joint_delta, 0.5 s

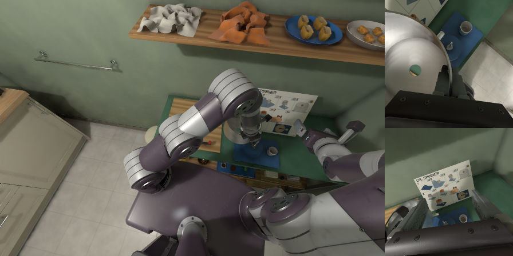R joints 40 -14 32 136 -52 -41 -155, 404 -326 448, 87 -5 -50, -7 -100 -2, 94. L joints -44 52 -7 109 43 6 127, 409 -171 243, 22 -31 -92, -82 -58 0, 9. Torso joints 888. Base. Camera 6 18 927, 46 16 -87, 32 -95 0

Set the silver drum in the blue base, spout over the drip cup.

R491494501503510505496500 L501494502509498491499491 B488388500
